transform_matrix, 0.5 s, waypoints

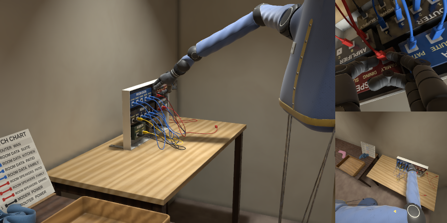R 658 -1022 1097, 64 -36 -68, 71 61 35, 3, tips 0 -39 168, 15 -2 170, -15 -25 119. Base. Camera 655 1443 1573, -3 -97 -23, -100 3 0
matrix: -0.288 0.712 0.640 0.658 0.704 0.611 -0.363 -1.022 -0.649 0.346 -0.677 1.097; gripper: 0.003; thumb: 0.000 -0.039 0.168; index: 0.015 -0.002 0.170; middle: -0.015 -0.025 0.119
base: 0.000 0.000 0.000

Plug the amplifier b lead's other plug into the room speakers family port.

matrix: -0.287 0.711 0.642 0.660 0.703 0.612 -0.363 -1.024 -0.651 0.347 -0.675 1.097; gripper: 0.026; thumb: 0.000 -0.046 0.172; index: 0.015 0.028 0.180
base: 0.000 0.000 -0.001
